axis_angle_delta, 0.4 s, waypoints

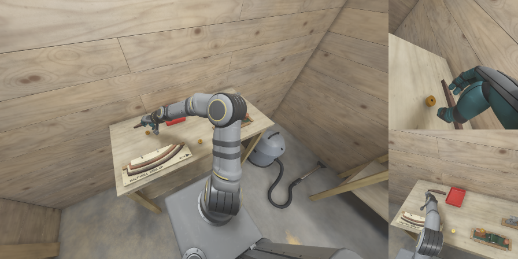R 558 143 986, 23 8 -97, 73 64 23, 37, tips 13 15 104, 18 64 105, 4 64 105. Base. Camera 8 124 1554, 57 -28 -77, -44 -90 0

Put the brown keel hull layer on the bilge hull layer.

position: 11.0 -0.6 0.2; rotation: 0.05 0.29 -0.95 32.6; gripper: 3.7; thumb: 0.0 -0.1 0.0; index: 0.0 -0.1 0.0; middle: 0.0 0.0 0.0
